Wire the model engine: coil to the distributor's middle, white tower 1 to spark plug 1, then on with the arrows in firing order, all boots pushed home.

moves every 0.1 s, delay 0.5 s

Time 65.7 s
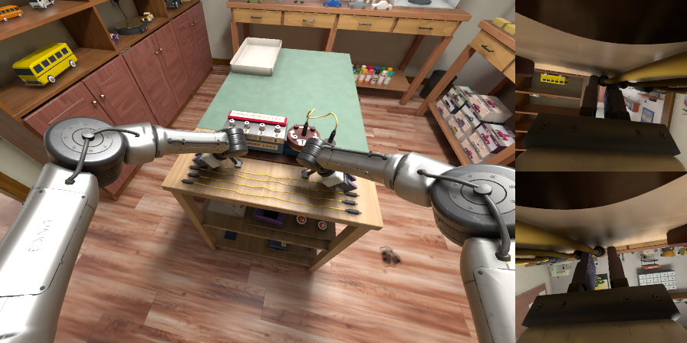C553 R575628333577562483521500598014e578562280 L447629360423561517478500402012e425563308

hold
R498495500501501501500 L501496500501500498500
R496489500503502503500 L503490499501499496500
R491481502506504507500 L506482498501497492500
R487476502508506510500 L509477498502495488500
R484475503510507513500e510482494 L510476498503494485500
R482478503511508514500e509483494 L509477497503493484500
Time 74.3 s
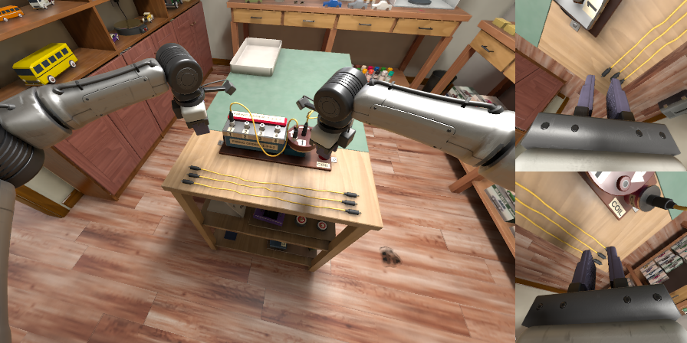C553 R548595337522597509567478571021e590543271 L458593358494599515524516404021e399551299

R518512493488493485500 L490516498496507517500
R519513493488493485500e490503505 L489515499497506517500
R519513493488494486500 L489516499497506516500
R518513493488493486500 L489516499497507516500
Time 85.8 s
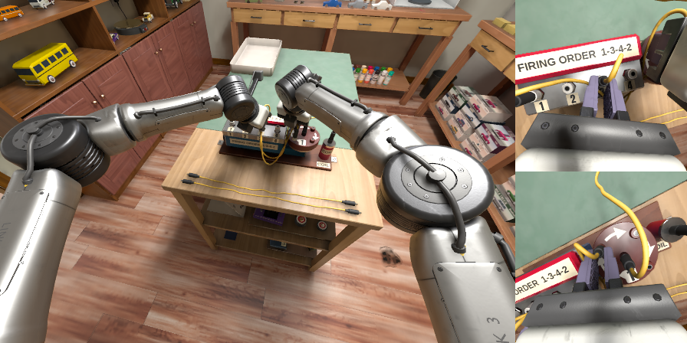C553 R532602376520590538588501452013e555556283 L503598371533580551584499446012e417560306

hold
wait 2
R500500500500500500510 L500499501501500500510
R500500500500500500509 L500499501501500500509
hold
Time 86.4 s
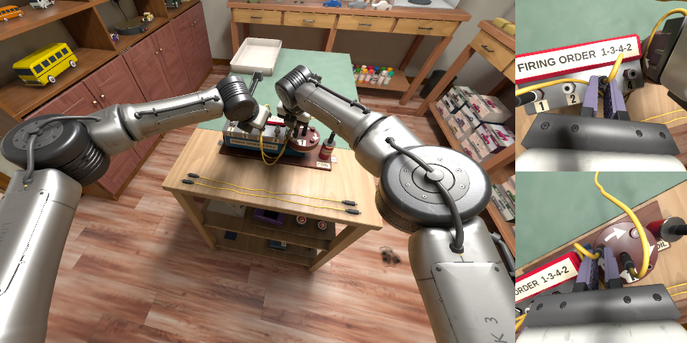C553 R532602376520590538588501452013e555556283 L503598371533580551584499446012e417560306

hold
hold
hold
hold
R499497499 L499498498
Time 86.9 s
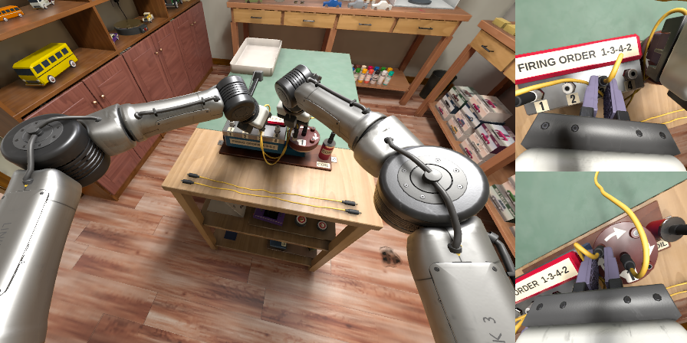C553 R532602376520590538588500452015e554556283 L503598371533579551584499446012e417560306

R499491498501499500500 L498495497
R497482495500498499500 L496489495499501501500
R496474492499498499500 L494484491498502503500
R495470489497497499500 L493481487498503505500
R496469486495496498500 L493482484497505507500
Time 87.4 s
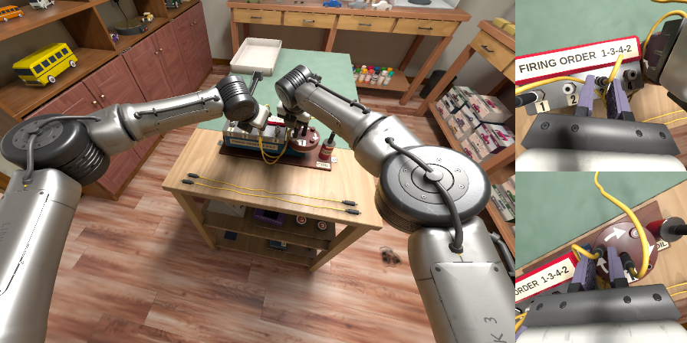C553 R532602376520590538588500452021e555556283 L503597371533579551584500446021e417560306

R496470482492493496500 L492484482496506509500
R497471478489490495500 L492487480495507511500
R500478477487488494500e501483494 L489493483495507513500
R505486476486488494500e504485495 L486498486494508513500
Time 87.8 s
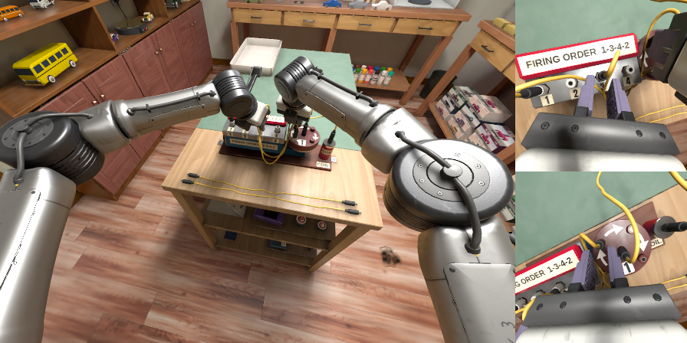C553 R530593373520590538589499454022e557549282 L501592368532581549583501444021e414556305

R509497477486488494500 L483503489494508513500
R513505477486487494500 L480507492494508513500
R515510478486487493500 L479509494494508514500
R517510478486488493500 L479508494494508514500e499494498
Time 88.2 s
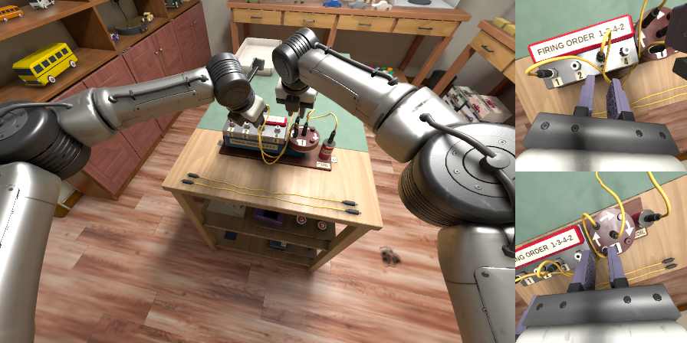C553 R529582366521593530593491463022e557544280 L498587362526586543578508438021e413552304

R516511479487488494500 L480507494494509513500
R515510479487487494500 L479507495495508513500
R515511479486487494500 L479509494495508513500
R516511478486488493500 L479508494494508514500
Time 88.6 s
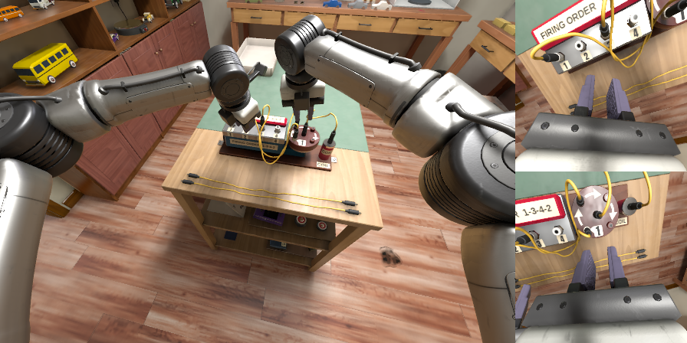C553 R533580355526595514596476487022e563539278 L490588357512594533566517427021e412549303

R516510479486488493500 L479508494494508514500
R516510479486488493500e510498497 L480508495494508513500
R516511480486488494500 L480508495495508513500
R515511481486487494500 L479509495495508514500
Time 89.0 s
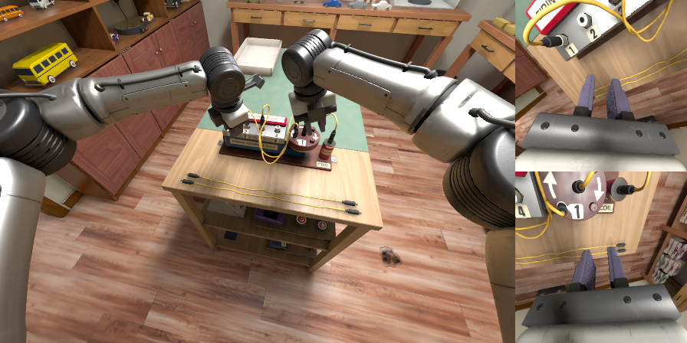C553 R539584346534594502594466510022e569540277 L481591354497597525553523418021e411548303

R515512483486487494500e505499498 L480511495494508514500
R516514486486488493500e500496498 L480512495494508513500
R517515488486488493500e500498499 L481513496494508513500
R516516488486488494500 L480513496495508514500
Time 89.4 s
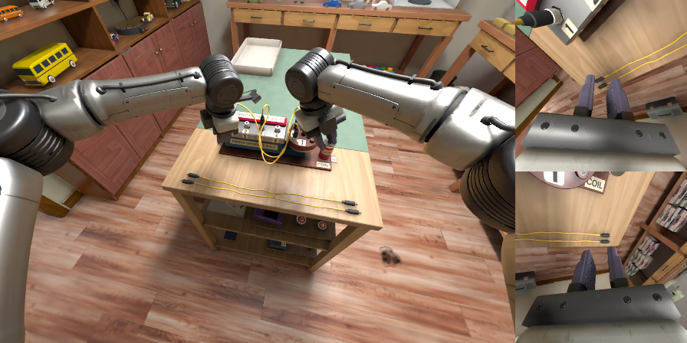C553 R546589337543589490586462534022e574540276 L472594352480596518538524411021e411548302

R517516488487487494500 L481513495495508514500
R517516489487487494500 L481513495494508513500e500500500
R516516489486488494500 L481514496494508513500
R515515489486488493500 L481513496494508513500
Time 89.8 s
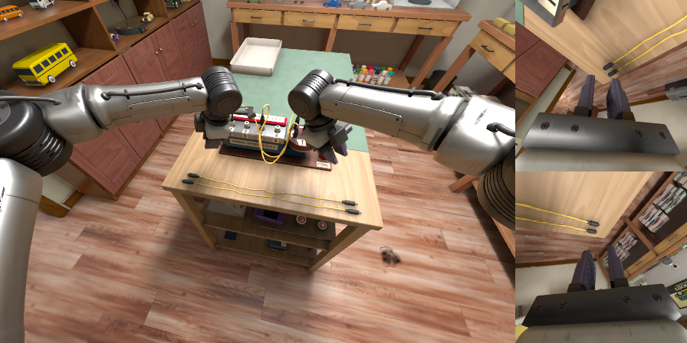C553 R553594331554582482574464556022e576539275 L464599350464592514523523405021e410548302

R516516489487487493500 L481513496494509513500
R516516489487487494500 L481513495495509513500
R516517489486488494500 L483515496495508513500
R515517490486488493500 L485516497495507513500
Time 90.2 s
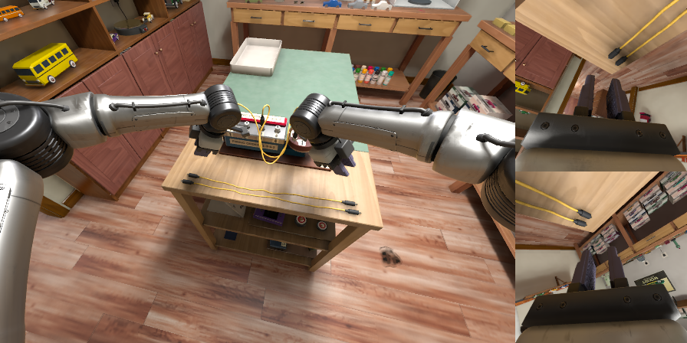C553 R560601326565573477559471575022e578542276 L455605348448584512507518402021e410549303

R512519493488488494500e497507503 L489518498495507512500
R508522495489489495500 L493519498496506510500
R504521498491491496500 L497516499497504507500
R501516500494494497500 L499512500498503504500
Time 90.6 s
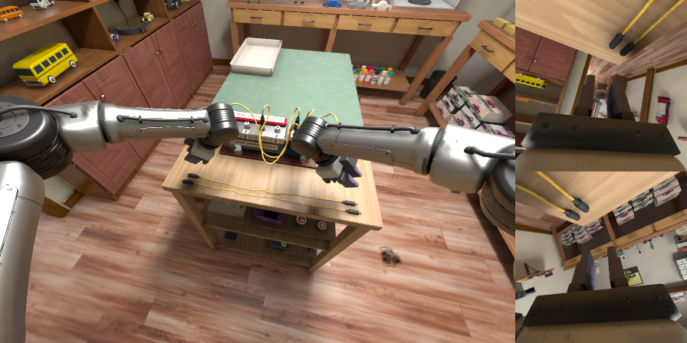C553 R566608321575562477542483589022e580545276 L448610346434574513492510401021e410551303

R500509501497497498500 L500507501499502502500
hold
hold
hold
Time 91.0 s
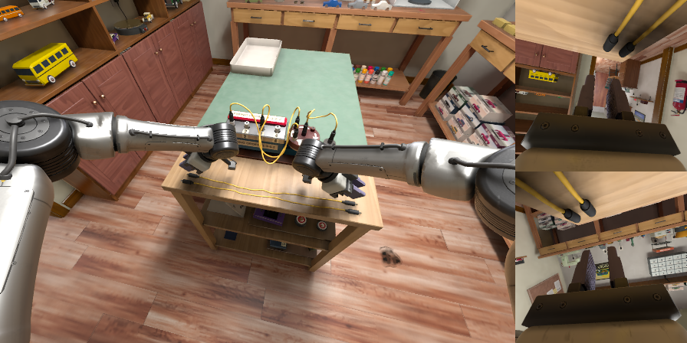C553 R571615318583552480527495596022e579547277 L444617346425565515482502402021e412553304

R500505500 L500506500500501500500e503500501
R500512500 L501512500500502500500
R500518499 L501518499500503500500
R500519499 L501519499500503500500
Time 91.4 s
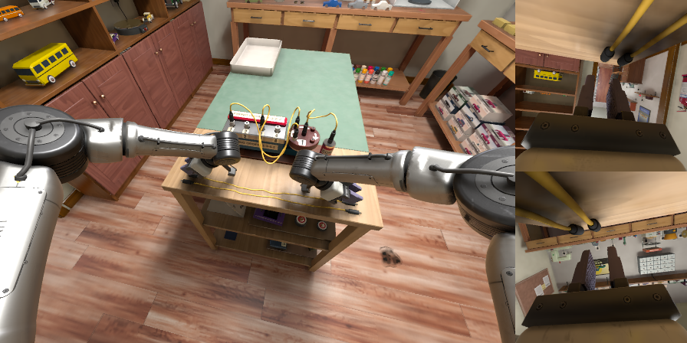C553 R571620318586548482521500598022e578551278 L443620346423562516479500402021e414555305

R500515499 L500515499
R500508500 L500508500
R500504500
hold
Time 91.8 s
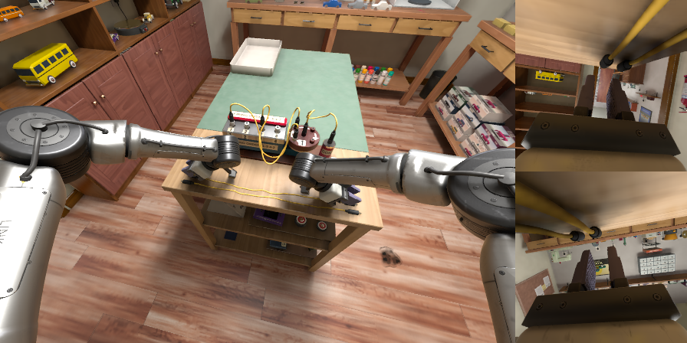C553 R571624318586548481521500598022e577554279 L444625346423562518477500403021e415557305

L500500500
R500500500500500500479 L500500500500500500479
hold
L500500500
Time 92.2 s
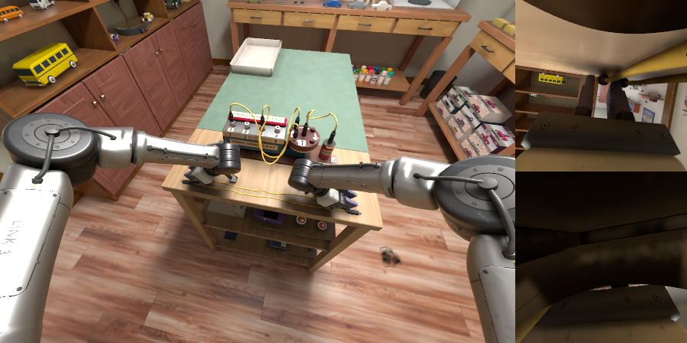C553 R571628318586548481521500598022e577557280 L444629345424562519476500403021e415559306

hold
hold
hold
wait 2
R498495500501501502500 L501496500501499498500
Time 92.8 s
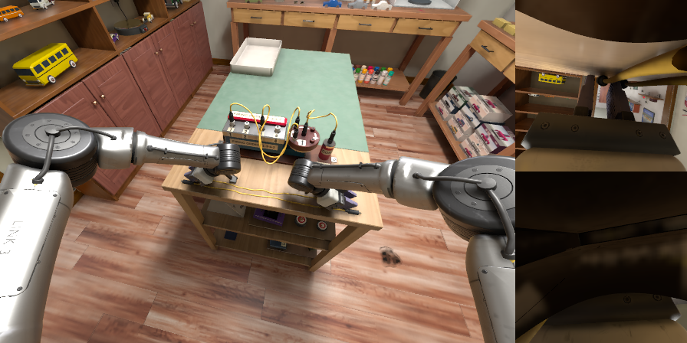C553 R571629318586548481521500598017e577557280 L444629345424562519476500403018e415559306

R496489500502502503500 L503490499501499496500
R493481503505504506500 L509482499502497493500
R491476506508505509500e507481494 L515477500502495489500
R490474509510507512500e508480493 L522475502503493486500
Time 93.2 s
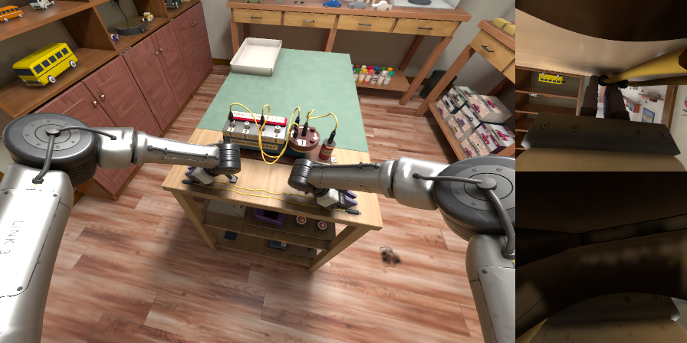C553 R571629318586548481521500598013e577557280 L444629345424562519476500403012e415559306

R490475512511508514500 L526475505503492484500
R490477514511509514500 L529477506504492483500
R490478514511508514500 L530477507504492483500e504490499
R490478514511508514500 L530477507504492483500
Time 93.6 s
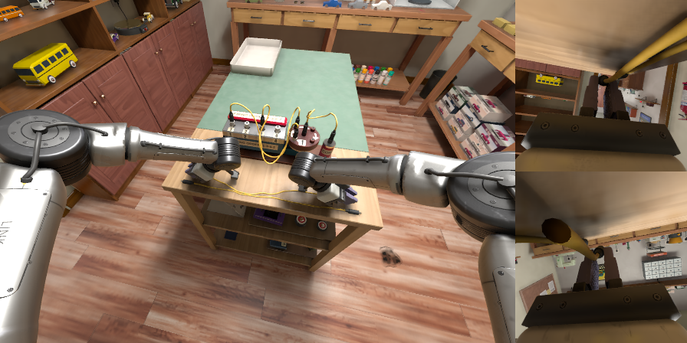C553 R569623319581555481525496597013e578554279 L446624345428567518479503402012e414557305

R490478515512508514500 L530477507504492483500
R491478515512508514500 L530479506504493483500
R490478515511508514500 L531478506504493483500
R490479515511508514500 L531478507504492483500
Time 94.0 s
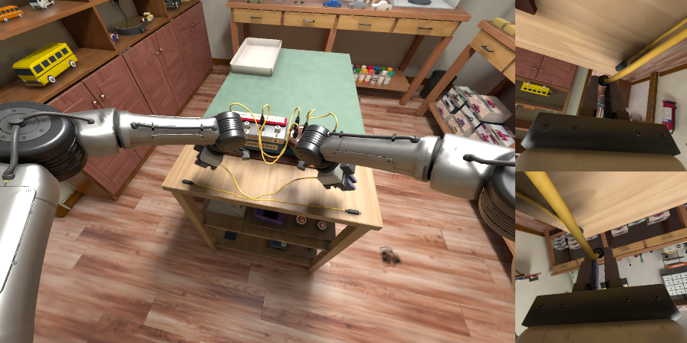C553 R564612325565574483539487591013e583546275 L459612347445583514493513401012e414552304

R490479517511509514500 L532479508504492482500
R491480521512508514500e502494497 L532480508504493483500e508495500
R491481525512508514500 L534480508504493483500
R492482529512508513500 L534480508504492483500
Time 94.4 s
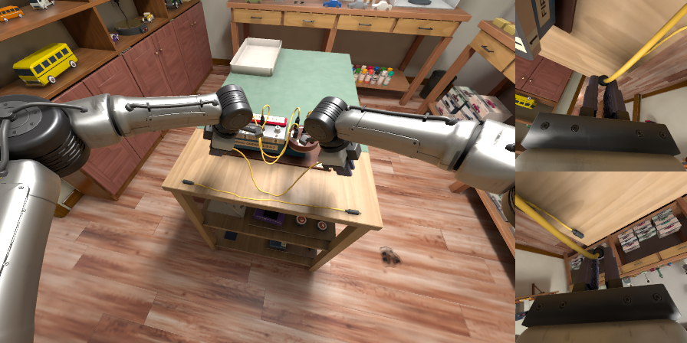C553 R561603330549586489551482584013e586543273 L470604350463592514506518402012e415551304

R492483531511508514500 L534481508504492483500
R492483532511508514500 L534481508504493483500
R492483532512508514500 L535481508504493483500
R491483533512508514500 L534481508504492483500e511498501
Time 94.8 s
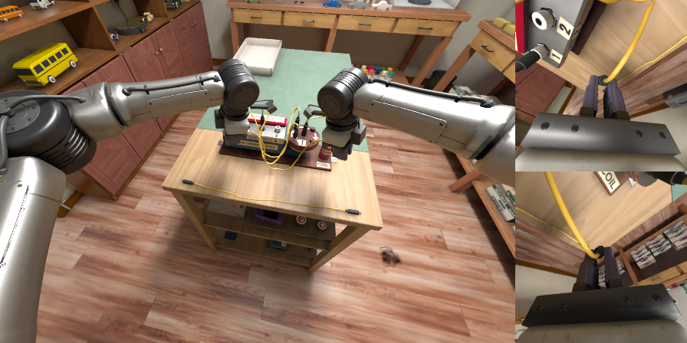C553 R557595338530595499565480574013e588541271 L483595353485597516522519404012e419549305

R492483533512508514500 L533482509504492483500e512497501
R491482533512508514500 L527484513504492483500
R492484532512508513500 L521488518504493483500
R493493528511508512500 L514494521504493483500
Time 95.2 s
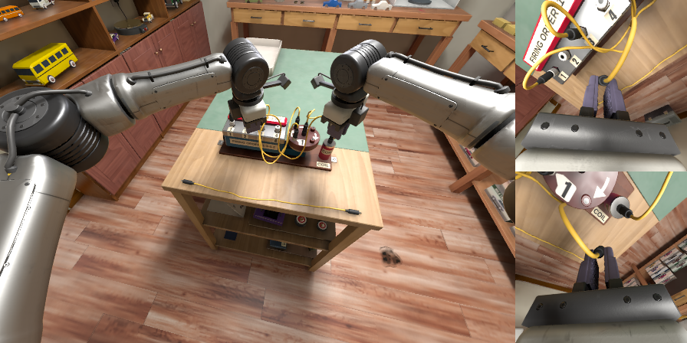C553 R553586353509599514578484561013e586543273 L500586356510597522539517409012e425549305

R494506522509507511500e498509503 L508501522504493484500
R496523513508505509500e510512500 L505514517503493486500
R497535505506504507500 L503525510503494488500
R499540501504503505500 L502531503502496491500
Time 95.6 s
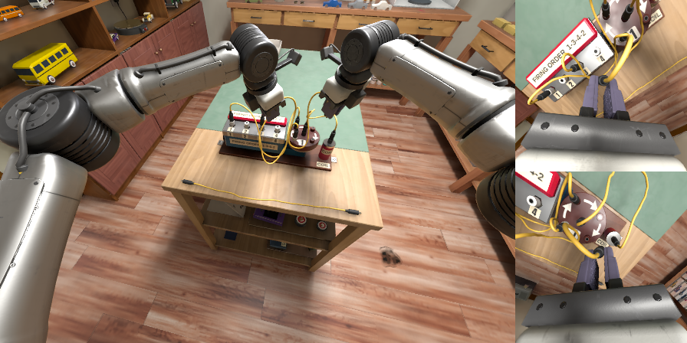C553 R549579366492595531587492549013e580545276 L511579362530591529552510415012e428549306

R499535499503502503500 L501529501502498494500
R499524500 L500521500501499497500
R500514500500500501500 L500512500
R500506500 L500505500
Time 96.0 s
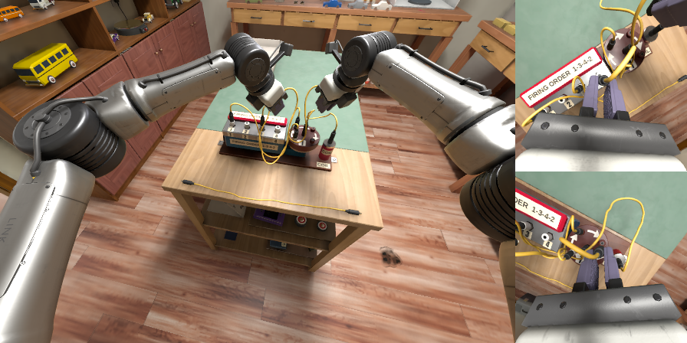C553 R548587373483589542591498541013e583551276 L514584369544582537561502421012e426556307

L500502500
hold
hold
hold
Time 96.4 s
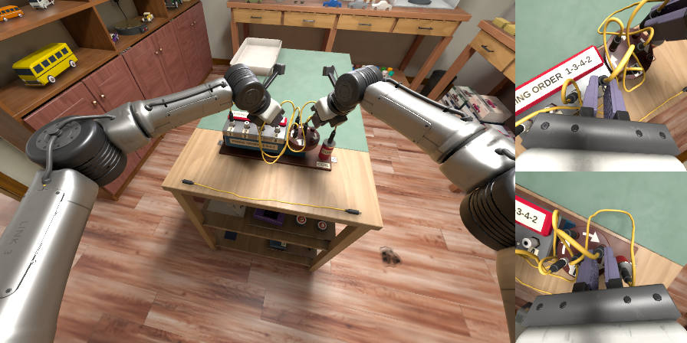C553 R547597373481587545592500539013e587556276 L514593369548578539563500422012e423562308

hold
hold
hold
hold
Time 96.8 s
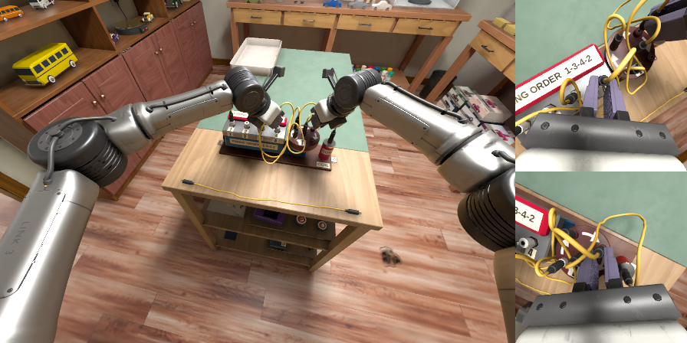C553 R547598373481587545592501539013e587557276 L514594369548579539563500422012e423563308

hold
hold
hold
hold
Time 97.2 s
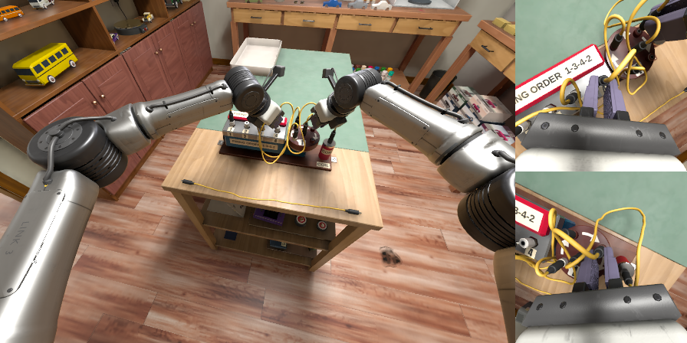C553 R547598373481587545592501539013e587557276 L514594369548579539563500422012e423563308

hold
R501501499 L500502500499500499500
R501503499500500499500 L500503500
R501505499 L500505500
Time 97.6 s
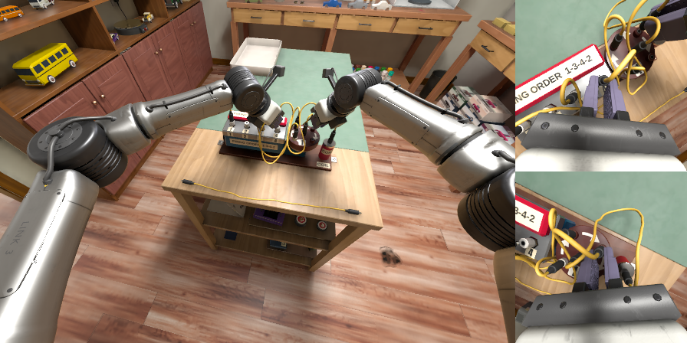C553 R547598373481587545592501539013e587557276 L514594369548579539563500422012e423563308

R499505500 L500505500
R500505500 L500506499
R500506499499500500500 L500505499499500500500e500499500
R500509497498500499500 L499509498498500501500
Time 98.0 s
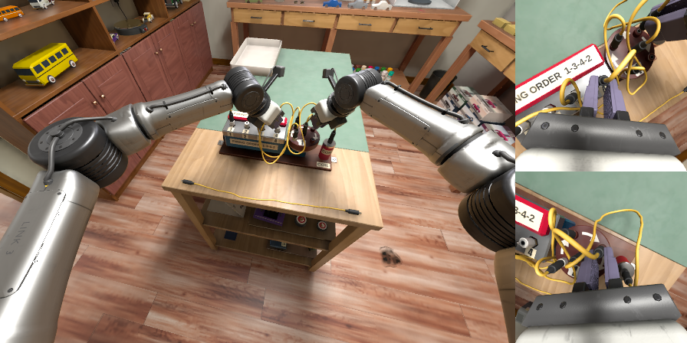C553 R548598372481587545592500539013e587557276 L514594369549579538563499422012e423563308

R500514496497500499500 L498514497498500502500
R500518495497500499500 L498519496498500503500
R500521494496500498500 L497522495497500504500
R500521494496500498500 L497521495
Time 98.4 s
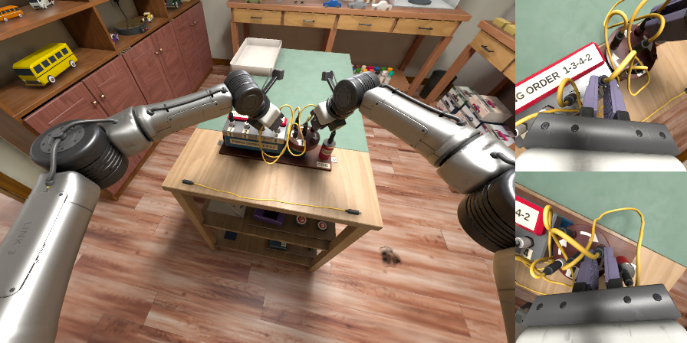C553 R548600372481587545592500539013e587558276 L514596369549578538563498422012e423564307

hold
L497516495497499503500
hold
hold
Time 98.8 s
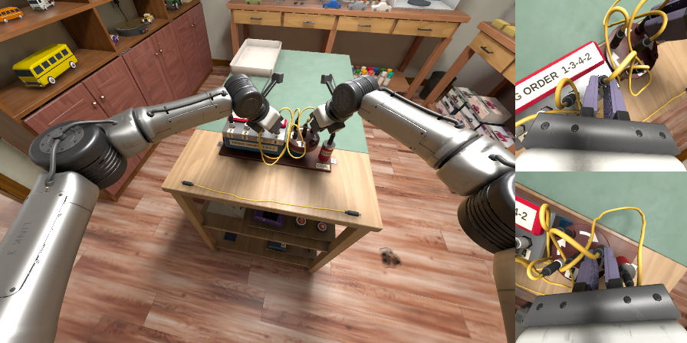C553 R547601372481588544592500539013e587558275 L514597368549578538563498422012e422564307

R500513496497500499500 L498513497498500502500
R500510497498500499500 L498509498499500501500
R500506499499500500500 L498506499
R500503499e496497501 L499502500499500501500
R500501500500501500500 L499500500500500500500
R500499500 L499499501
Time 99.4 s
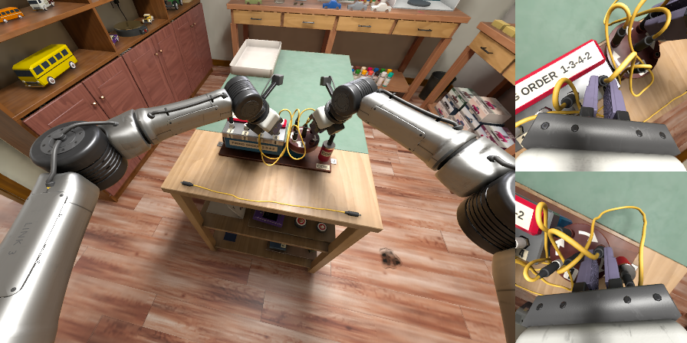C553 R547602372481588544592500539013e588559275 L514598368549579538563499422012e422565307

hold
hold
R500499501500500500510 L499499501500499500510
R500499501500500500508 L499499501500499500509
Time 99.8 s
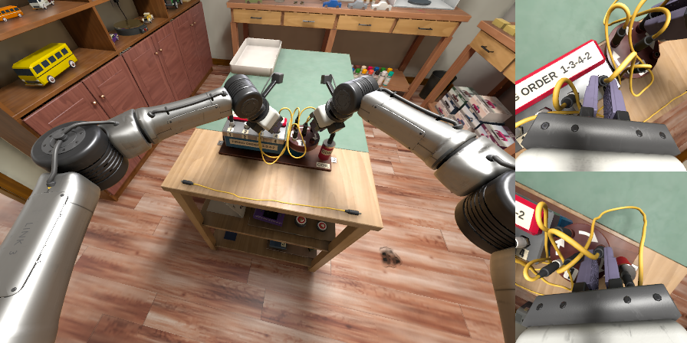C553 R548601372481588544592500539013e587558276 L514598369549579538562498422012e422565308

hold
hold
hold
hold
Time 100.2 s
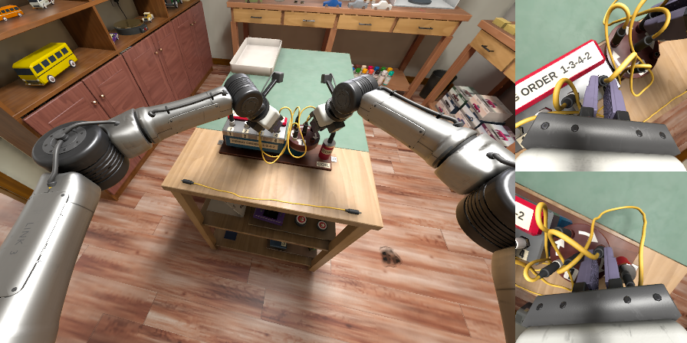C553 R548602373481588544592500539013e587558276 L514598369549578538562498422012e423565308

R500498498 L500498498
R501493497 L497494497500501501500
R503485495499499499500 L494487494500501503500
R504476491 L490481490499502505500
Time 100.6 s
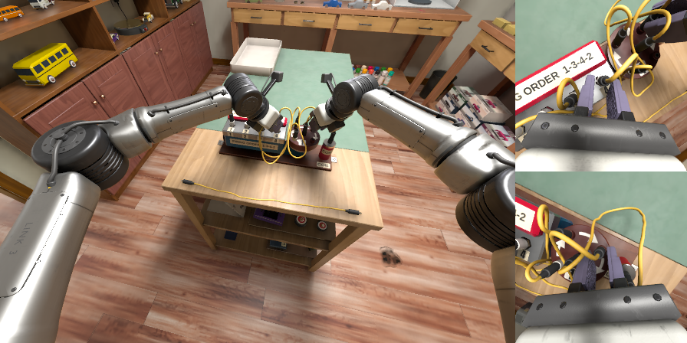C553 R548601373481588544592500539021e587558276 L514597369549578538563498422021e423565308

R504469487498498497500 L489477485498503507500e494479497
R503466483496497495500 L489480479497505511500e496475496
R501467479494495493500 L487486478496507515500e498479496
R500470474492493490500 L482493480496508517500
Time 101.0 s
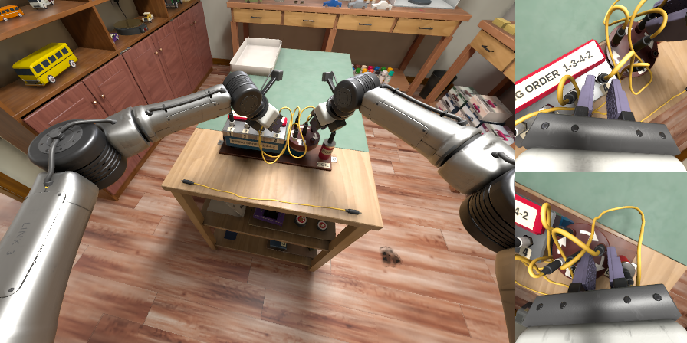C553 R548598372481588544592500539021e588556276 L513595368548579538562499422021e421563307

R502480471490491488500 L475501483496508517500
R506494471489490487500 L470507487495508518500
R509506472488491487500 L467510490495508518500
R512512472488491486500e503492495 L466510491496508518500
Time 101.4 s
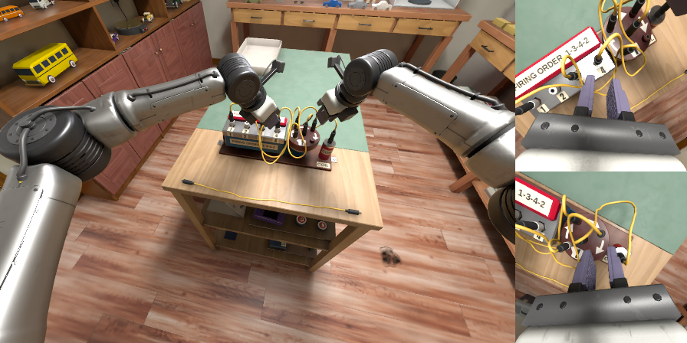C553 R549586366485590540591497542021e590550273 L509587361540585533558504418021e419556306

R513515472488490486500 L466511490496507518500
R513515473489490486500 L467510490495507518500e494493497
R513515473488491486500 L466511491495508519500e494493497
R512514473488491486500 L467510491496508518500e493494497
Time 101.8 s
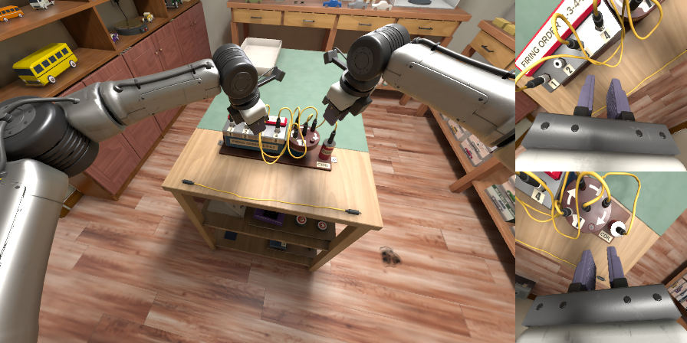C553 R551581353498597524582488556021e591541270 L496588354518596523544513411021e417551305

R512515473489491487500 L467511491496508518500
R512517474489490487500 L467513491495508518500
R513519475488490486500 L467515491495508518500
R512520477488491486500 L468516491496508518500
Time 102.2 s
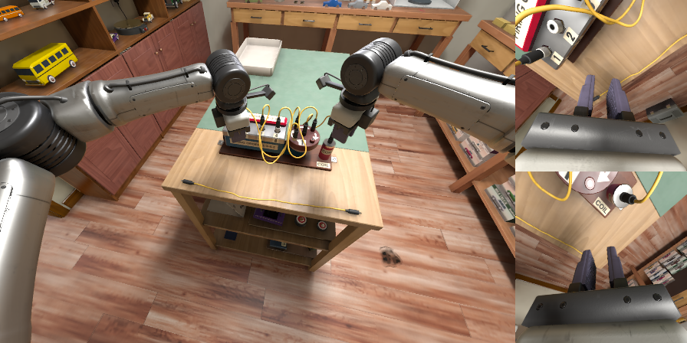C553 R556586343514599510572483568021e592539269 L484592351497599517532517407021e414550304

R512521478489491486500 L468517491496508518500
R512522478489491487500 L468517491496508518500e495500498
R512522478488491487500e497502502 L468517491496508518500
R512522478488490486500 L468517491496508518500
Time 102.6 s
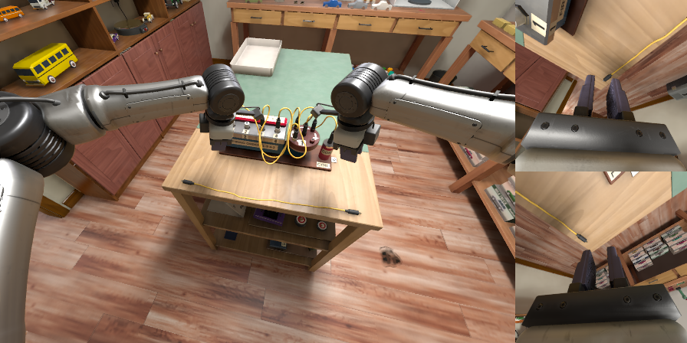C553 R562594330535594496556483581021e594539267 L468598347471595512514517402021e410549302

R511522479489490486500 L470517491496507518500e501494499
R510524479489491487500 L471518491495507518500e503493499
R509524482490492488500 L476519493496507517500e504499501
R507525488491493489500 L482522495497506514500e506508504
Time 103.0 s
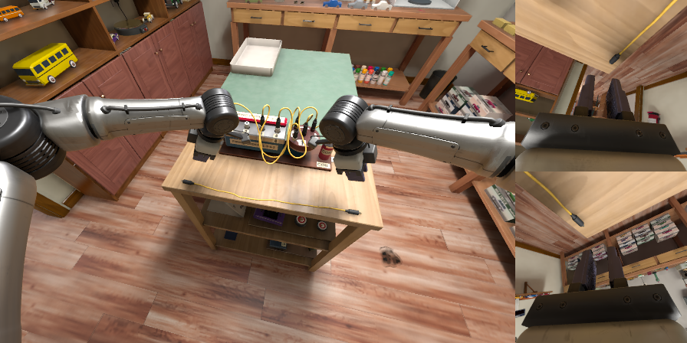C553 R566602322551585488544486589021e594540268 L456604344451587512500514401021e407549302

R503522494493494492500 L490521497497505511500
R501517498496496495500 L497516500498503507500
R500510500498498497500 L500510501499502504500
L501505500
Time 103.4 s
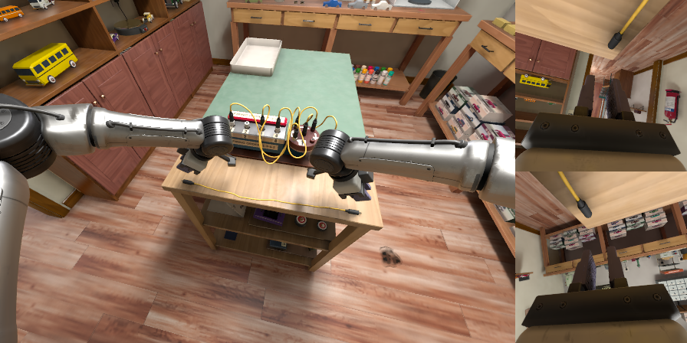C553 R571613312570570483527495596021e592543270 L442613340430570514485505401021e407548301

hold
L500500500
hold
R500503500 L500503500500501500500
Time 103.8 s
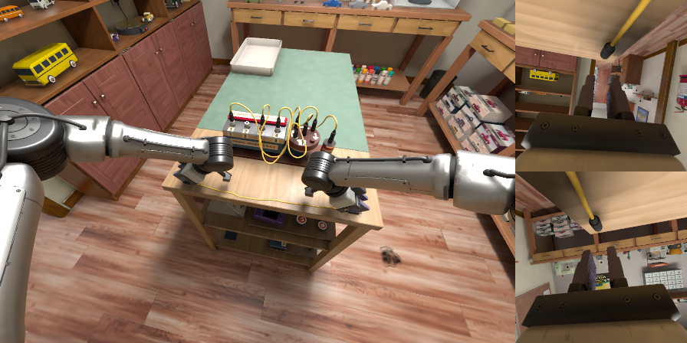C553 R572620311577562483521500598021e589547273 L440619339423562516480500402021e410551303

R500509500 L501509500500503500500
R500515500 L501515499500504500500
R501518500 L501518499500503500500
R501517500 L501517500500502500500
R500511500 L500512500
